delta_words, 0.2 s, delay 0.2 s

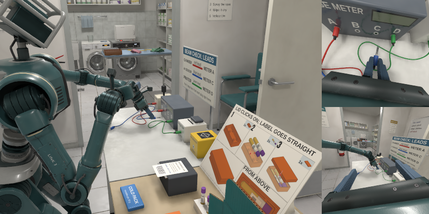R -144 274 974, 9 7 99, 95 -31 -6, 110. L -57 551 1396, 55 83 7, 15 -2 -99, 12. Base. Camera 611, 0 33 94, 100 1 0

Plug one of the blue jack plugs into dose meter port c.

R right 0 L right 26 down 9 away 7 ccw 7 close 12 B500500500
